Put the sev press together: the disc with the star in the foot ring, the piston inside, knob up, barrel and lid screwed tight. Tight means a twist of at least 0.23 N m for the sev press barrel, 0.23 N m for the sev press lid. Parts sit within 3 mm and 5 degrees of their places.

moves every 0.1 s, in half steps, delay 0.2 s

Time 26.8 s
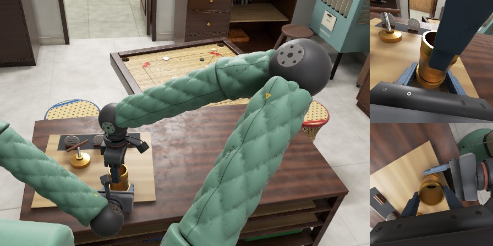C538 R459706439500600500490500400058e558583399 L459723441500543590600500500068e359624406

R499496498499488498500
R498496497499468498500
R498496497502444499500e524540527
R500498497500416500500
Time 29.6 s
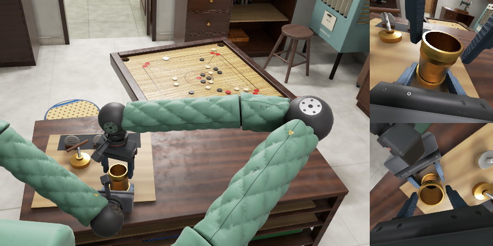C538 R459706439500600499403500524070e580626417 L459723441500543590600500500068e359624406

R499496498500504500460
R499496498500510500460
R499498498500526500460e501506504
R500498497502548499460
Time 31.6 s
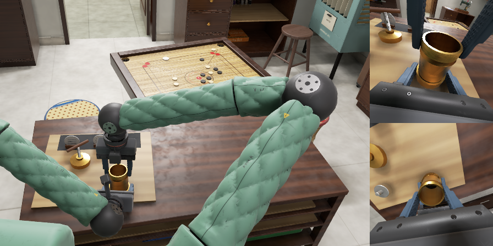C538 R459706439500600500598500480059e572604409 L459723441500543590600500500068e359624406

R499498498500616500500e469458488
R499498498500618500500
R500498497500614500500
R500498497502596499500e463460490
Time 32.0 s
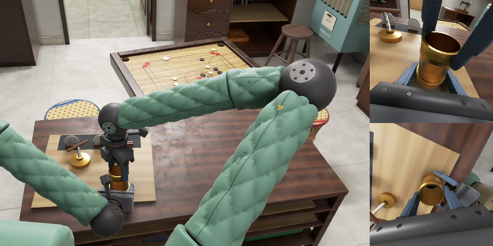C538 R459706439499600500549500413059e566594404 L459723441500543590600500500068e359624406

R500498497500572497500
R500498497499540498500
hold
hold
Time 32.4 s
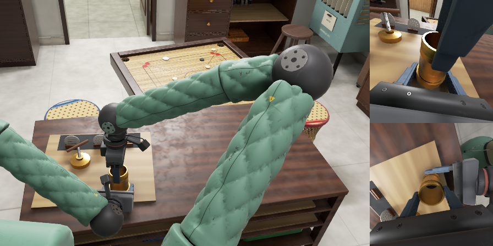C538 R459706439500600500497500400059e561586401 L459723441500543590600500500068e359624406

R498498497500496500511
R498498497500488500500
R498498497500466500500
R499498498500438500500
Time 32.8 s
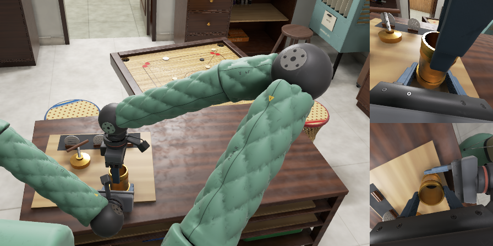C538 R459707439500600500500500400066e561587401 L459723441500543590600500500068e359624406

R500496497500410500500
R500496497500392500500
R498498497500384500500e529562533
R498496497502386499500
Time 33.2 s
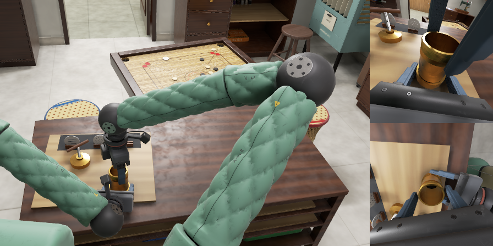C538 R459707439500600500558500419070e567595405 L459723441500543590600500500068e359624406

R499496498502388499500
R498498497500386500500e522552526
R498498497500384500500
R500498497500384500500e516548523
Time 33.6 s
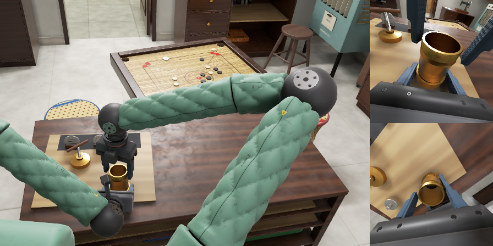C538 R459706439500600500599500490070e572605409 L459723441500543590600500500068e359624406

R500496497500384500500
R499498498500384500500e511542519
R498498497500388500500
R498496497500386500500e507538517
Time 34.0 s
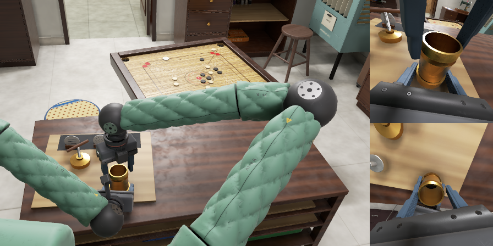C538 R459707439500600500573500569070e576614412 L459723441500543590600500500068e359624406

R498496497502384499500
R500498497502386499500e506534515
R499498498500388500500
R499498498500388500500e507532512
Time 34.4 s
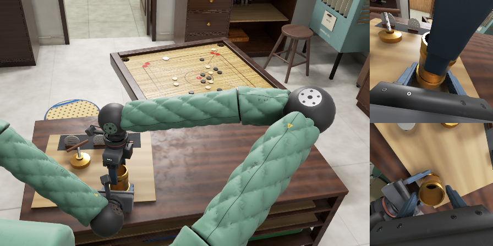C538 R459707439500600500496500600070e578620414 L459723441500543590600500500068e359624406

R498496497500390500500
R498496497500390500500e505528511
R499496498500392500500
R500498497500402500500e505526511
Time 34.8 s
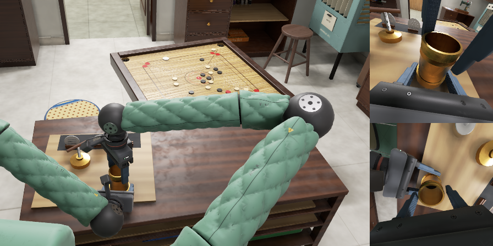C538 R459706439500600500424500565070e579625416 L459723441500543590600500500068e359624405

R498496497500420500500
R498496497500452500500
hold
hold
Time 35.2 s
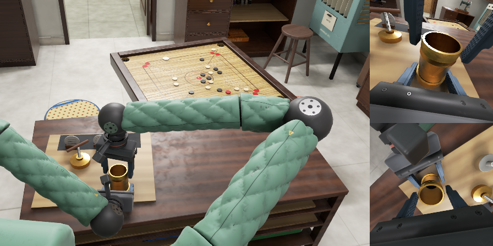C538 R459706439500600499401500513070e580627417 L459723441500543590600500500068e359624406

hold
R500498497503504500460
R499498498502508499460
R499496498500514500460
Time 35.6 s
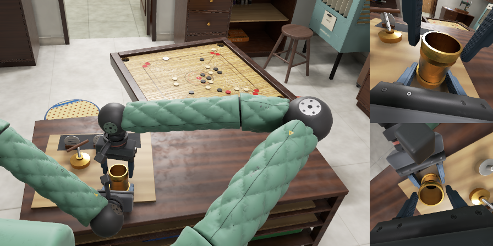C538 R459707439500600500401500513070e580627417 L459723441500543590600500500068e359624406

R498496497500524500460
R499498496500558500490e498502501
R498498497500590500490
R498498497500606500490e497490500
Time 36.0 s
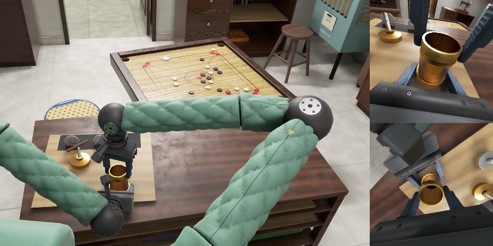C538 R459707439500600500407500536058e580626417 L459723441500543591600500500068e359624406

R498498497500608500500
R499498498500610500500
R499498498500612500500e495484496
R499498498500614500500
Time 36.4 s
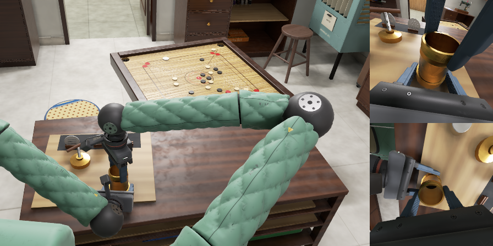C538 R459707439500600500461500592058e578622415 L459723441500543590600500500068e359624406

R499498498500614500500e490482497
R498498497500616500500
R498498497500614500500e492478496
R498498497500614500500
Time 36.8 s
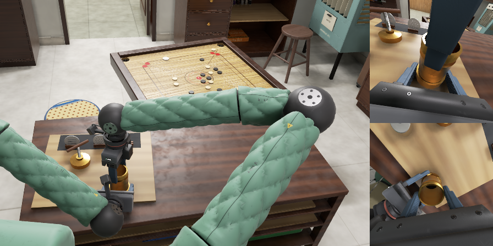C538 R459707439500600500544500590058e577616413 L459723441500543590600500500068e359624406

R499498498500612500500e485474496
R498498497500614500500
R498498497500616500500e482470493
R498498497500614500500
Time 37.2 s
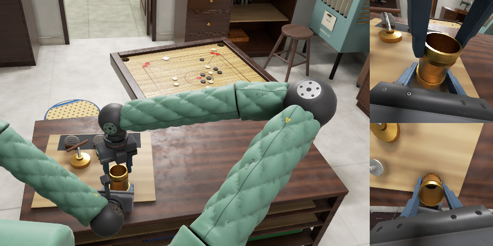C538 R459707439500600500597500526058e574609411 L459723441500543590600500500068e359624406

R499498498500614500500e480468493
R499498498500616500500
R499498498500616500500
R498498497500610500500e470460490
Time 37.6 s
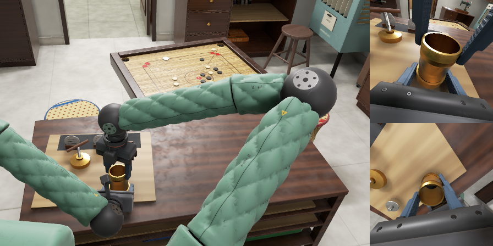C538 R459707439500600500583500444058e570601407 L459723441500543590600500500068e359624406

R499496498500586500500
R500496497500556500500
R499496498500530500500
hold
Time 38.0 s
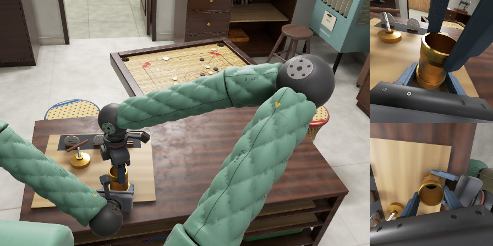C538 R459707439500600499536499407058e565593404 L459723441502542591600500498067e358624405

hold
R499496498502504499512
hold
hold
hold
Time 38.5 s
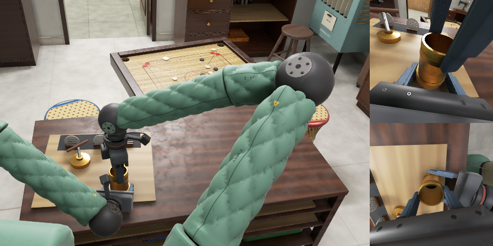C538 R459707439500600499533499405058e564592404 L459723441502542591600500498067e358624405

hold
R499480496
R495462496501498502500
R479454498501478502500
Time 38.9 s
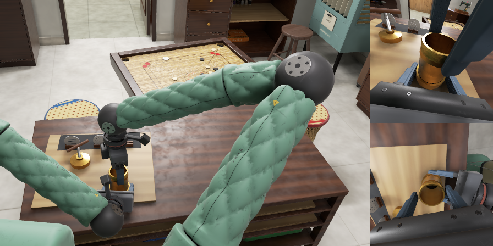C538 R459707439500600500531500405070e565591403 L459723441500542591600500500067e359624406

R458460501500452500500
R438476500499432498500e461516548
R427490501500420500500e450522561
R424496501500416500500e446524562
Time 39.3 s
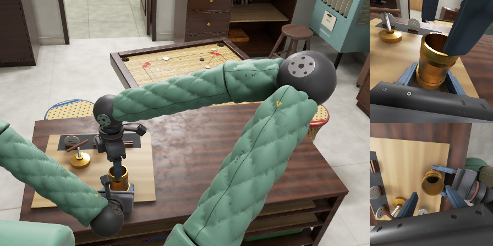C538 R453698439500600500553500415070e561591406 L459723441500542591600500500067e359624406

R426498500500416500500e445524560
R426498500500416500500e444526558
R427498499501416502500e444526556
R426500500501414502500e440530556
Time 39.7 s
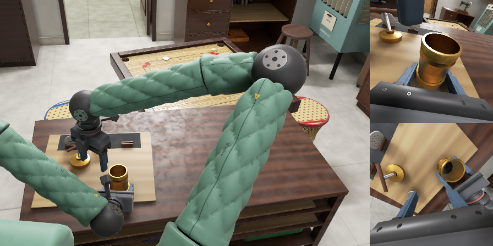C538 R437698440501600500592499461070e549595417 L459723441500542591600500500067e359624406

R427504501500414500500e438534555
R434522501500420500500e441542555
R447542499500426500500
R469548498500446500500
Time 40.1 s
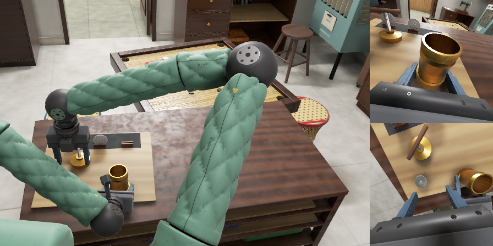C538 R421699440500600500597500524070e536600428 L459723441500542591600500500067e359624406

R486544498501468502500
R495522496501486502500
hold
hold
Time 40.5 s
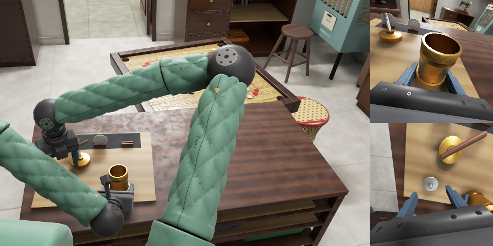C538 R416709441500600500583500556070e531605433 L459723441500542591600500500067e359624406

hold
R499498498
hold
hold
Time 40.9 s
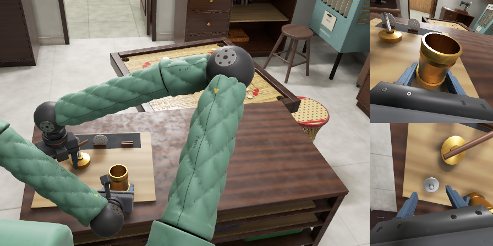C538 R415709441500600500583500556070e531605433 L459723441500542591600500500067e359624406

hold
R499516496500500500464
R499536496
R499542498e489530523
R499532498
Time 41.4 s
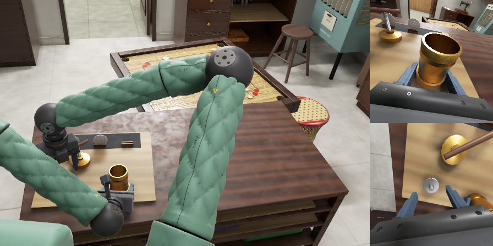C538 R416714440500600500583500556060e530607434 L459723441500542591600500500067e359624406

R500516497
hold
hold
R499498498500500500466
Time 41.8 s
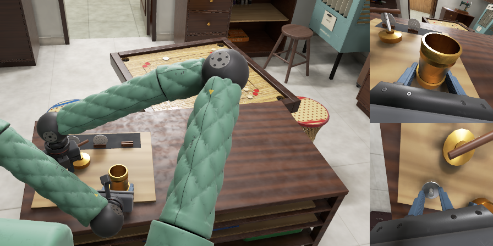C538 R416718440500600500583500556034e529609436 L459723441500542591600500500067e359624406

hold
hold
hold
hold
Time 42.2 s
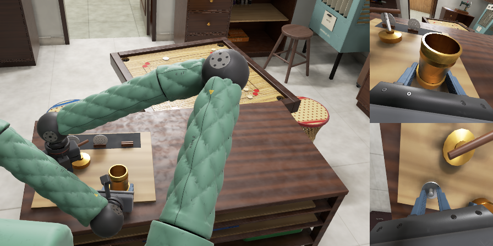C538 R416718440500600500583500556013e529609436 L459723441500542591600500500067e359624406

R498496497
R498494497
R498476497500494500500
R499454498500486500500
R500436497500480500500
R503424498500472500500e526498491
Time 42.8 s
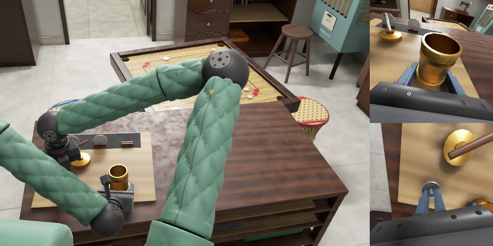C538 R415715440500600500581500559013e531608435 L459723441500542591600500500067e359624406

R515418497500456500500e539506489
R529422496500440500500e551514488
R544436495500428500500e560526491
R555454494500418500500e567538493
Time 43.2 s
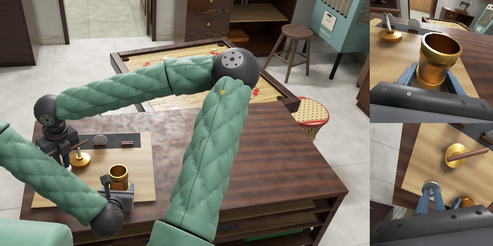C538 R418700440500600500562500579013e540607431 L459723441500542591600500500067e359624406

R564472496502412499500e571546493
R566484496502412499500e570552491
R570490494500410497500e573554489
R570494494499412498500e568536478
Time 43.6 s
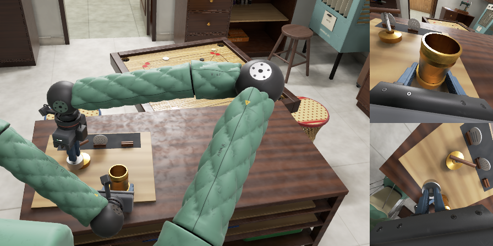C538 R430691440499600500505500600013e556615428 L459723441500542591600500500067e359624406

R569496492500412500500e565522467
R567494493502414499500e568534471
R567496493502416499500e565552477
R562498497500422500500e561554478
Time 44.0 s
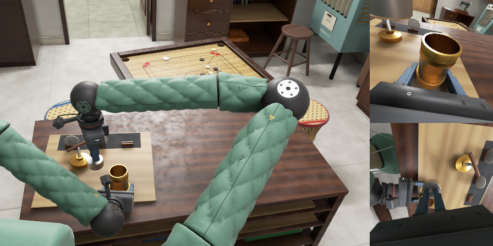C538 R446691439499600500442500582013e571621421 L459723441500542591600500500067e359624406

R548502497500438500500e546542481
R528504494500462500500e526530491
R512502496500480497500
hold
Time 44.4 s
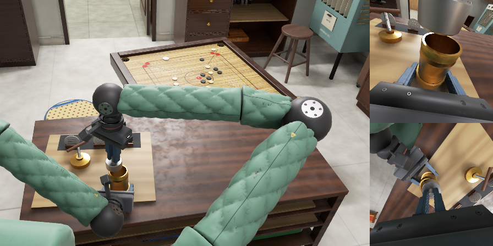C538 R458691439499600500410499543013e582630416 L459723441500542591600500500067e359624406

R498496497500500500500
hold
hold
hold
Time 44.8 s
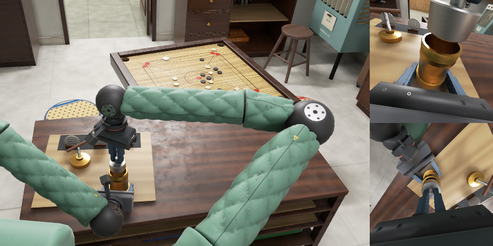C538 R459692439500600500408500539013e582630416 L459723441500542591600500500067e359624406

hold
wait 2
R498498497
hold
hold
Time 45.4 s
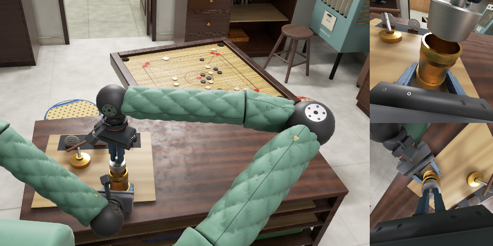C538 R459692438500600500408500539013e582630416 L459723441500542591600500500067e359624406

hold
R499506498
R499518498e496496501
R499524498e494488499
R498526497e494496502
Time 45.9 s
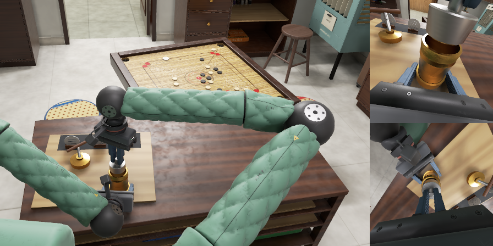C538 R459694439500600499408500539013e582629416 L459723441500542591600500500067e359624406

R498542497e495512511
R499558498e496520515
R499566498e489504513
R500564497e487498509
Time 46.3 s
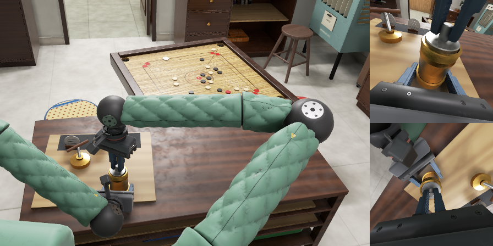C538 R459704439500600500408500539013e581629417 L459723441500542591600500500067e359624406

R499550496
R498532497
R498514497
hold
